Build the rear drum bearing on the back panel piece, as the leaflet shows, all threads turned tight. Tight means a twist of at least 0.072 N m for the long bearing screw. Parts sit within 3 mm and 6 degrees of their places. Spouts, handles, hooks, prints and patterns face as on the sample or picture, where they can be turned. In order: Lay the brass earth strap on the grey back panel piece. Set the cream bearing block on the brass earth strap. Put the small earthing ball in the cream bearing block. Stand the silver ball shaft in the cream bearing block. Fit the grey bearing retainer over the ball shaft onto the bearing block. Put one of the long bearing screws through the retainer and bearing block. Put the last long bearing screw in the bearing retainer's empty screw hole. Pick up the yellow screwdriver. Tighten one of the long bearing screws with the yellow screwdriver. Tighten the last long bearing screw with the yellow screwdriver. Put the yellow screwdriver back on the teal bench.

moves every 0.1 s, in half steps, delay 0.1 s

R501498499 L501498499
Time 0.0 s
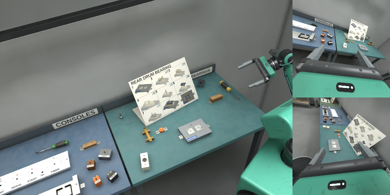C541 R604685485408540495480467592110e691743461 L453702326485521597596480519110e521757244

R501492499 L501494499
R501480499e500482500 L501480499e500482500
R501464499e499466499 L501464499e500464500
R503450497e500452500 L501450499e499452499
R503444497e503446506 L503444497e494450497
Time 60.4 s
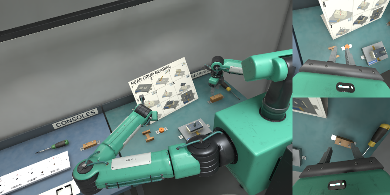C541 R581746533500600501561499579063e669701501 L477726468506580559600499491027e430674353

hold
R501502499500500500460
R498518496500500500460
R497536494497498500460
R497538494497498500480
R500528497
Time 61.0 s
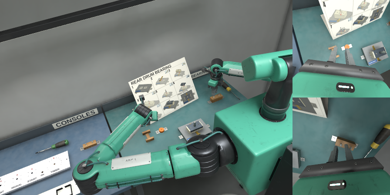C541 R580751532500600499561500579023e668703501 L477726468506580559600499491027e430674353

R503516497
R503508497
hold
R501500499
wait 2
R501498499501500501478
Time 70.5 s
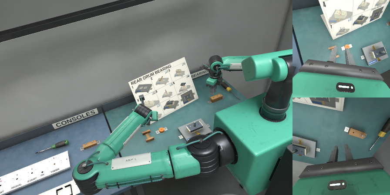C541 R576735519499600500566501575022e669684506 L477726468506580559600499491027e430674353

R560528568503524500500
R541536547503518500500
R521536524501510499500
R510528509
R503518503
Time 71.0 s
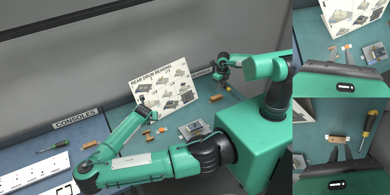C541 R589742535499600500579500561022e678686503 L477726468506580559600499491027e430674353

R503510500
hold
hold
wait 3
R500498497
hold
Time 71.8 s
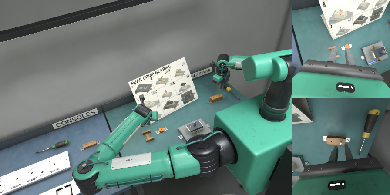C541 R589745536500600500579500561022e678687503 L477726468506580559600499491027e430674353

hold
hold
R501520499
R501540499499500501500
R501544499
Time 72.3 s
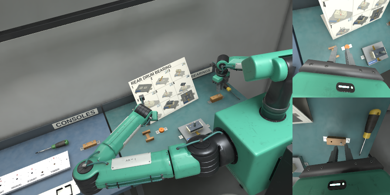C541 R589748536500600500579500561022e678688503 L477726468506580559600499491027e430674353

R501530499
R500518497
R501510499
hold
hold
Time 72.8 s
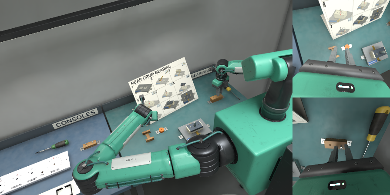C541 R589755536499600500579501561022e677691502 L477726468506580559600499491027e430674353

hold
R500498497500498500478
hold
hold
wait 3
R501474499
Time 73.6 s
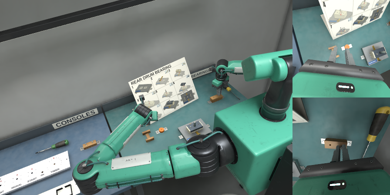C541 R589755535499600500579501562008e677692502 L477726468506580559600499491027e430674353

R498450496
R491430483499498499500
R477428463499492499500
R452440430500476500500e471476514
R435464401500464500500
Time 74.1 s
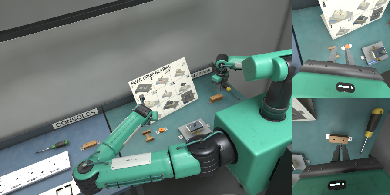C541 R587742532500600499577501563008e676687503 L477726468506580559600499491027e430674353

R425482386499458499500
R423490385499456499500
R423492385500456500500
R424492384499456501500
R424492384499456501500
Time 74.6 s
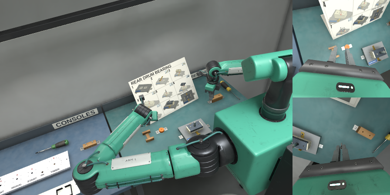C541 R568737505501600500550500587008e661686507 L477726468506580559600499491027e430674353

R425494386500458500500
R434498397500462500500
R444504412500466500500
R460512434499476501500
R474518455499488501500
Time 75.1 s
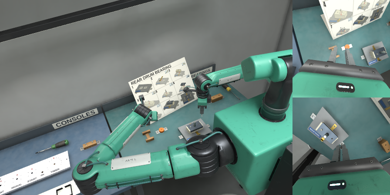C541 R550736478501600500516499599008e638688508 L476726467506580559600499491027e430674353

R486518474499496501500
R494514486500498500500
R498510493
R501508496
hold
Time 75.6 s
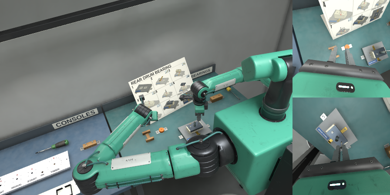C541 R545740471500600500510500600008e631691507 L477726468506580559600499491027e430674353

R503500500
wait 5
R504498498
hold
hold
R503498500
hold
R503500500499500501500
R503502500497500503500
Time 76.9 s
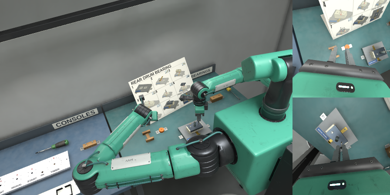C541 R545741471500600500510500600008e632691507 L477726468506580559600499491027e430674353

R504504501496500502500
R504504501496500502500
R503504500497500503500
R503506500
R501508499
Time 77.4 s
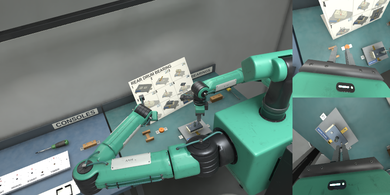C541 R545742471499600497510503599008e634693507 L477726468506580559600499491027e430674353

R501510499
R501510499
R503508500
R504508498
R504508498
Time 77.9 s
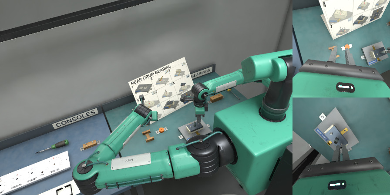C541 R545745471498600497510503599008e634694506 L477726468506580559600499491027e430674353

R503508497
R501508499
R503510500
R503510500
R503508500
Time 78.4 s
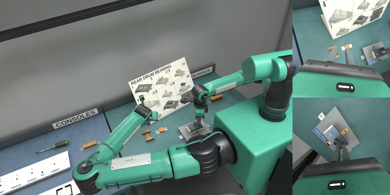C541 R545747471498600497510503599008e634696506 L477726468506580559600499491027e430674353

R501508499
R503508497
R503508497
R504508498
R503510500
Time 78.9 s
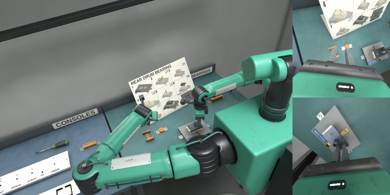C541 R545750471498600497510503599008e634697505 L477726468506580559600499491027e430674353

R503508500
R503498500
hold
hold
hold
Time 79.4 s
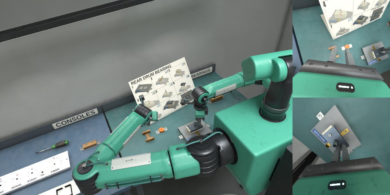C541 R545751471498600497510503599008e634697505 L477726468506580559600499491027e430674353

hold
hold
R503498500500500500514
hold
hold
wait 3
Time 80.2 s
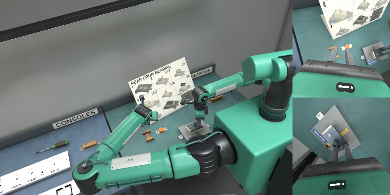C541 R545751471498600497510503599022e634697505 L477726468506580559600499491027e430674353

R504476501500500500530
R510454509500502500500
R533450538503512506500
R559462569506524508500
R579480592509534511500
